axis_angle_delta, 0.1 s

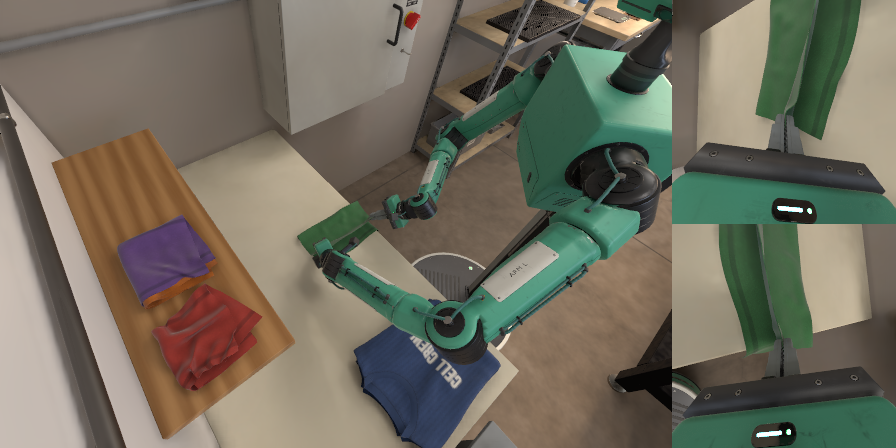R 506 4 832, 72 -14 -68, 56 -46 69, 2. L 668 195 836, 37 -61 -70, -55 46 -69, 2. Base. Camera 553 746 1776, 7 -58 -81, -98 -20 5

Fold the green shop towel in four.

right position: -0.4 0.3 -0.5; rotation: -0.48 -0.88 0.00 1.0; gripper: 0.0
left position: -0.3 0.3 -0.7; rotation: -0.75 -0.52 -0.41 1.2; gripper: 0.0
base: 0.0 0.0 0.0
